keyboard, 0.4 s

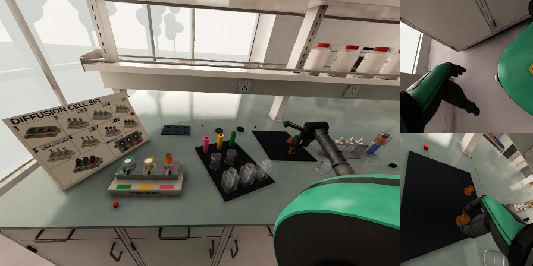R 545 452 575, 0 100 0, 57 0 82, 19, tips 15 30 124, 24 64 126, 6 64 125, -10 40 62, -21 39 56. L -312 924 -182, -7 98 -20, 47 -14 -87, 96, tips 15 12 123, 21 -106 124, 4 -106 125, -13 -107 122, -28 -104 102. Base. Head -32 28. Camera 1343, 3 54 84, 100 -5 0

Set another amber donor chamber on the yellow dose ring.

R> a59 r22 s14 q9 x15 middle 0 -1 0 ring 0 0 -2 little -1 1 -2
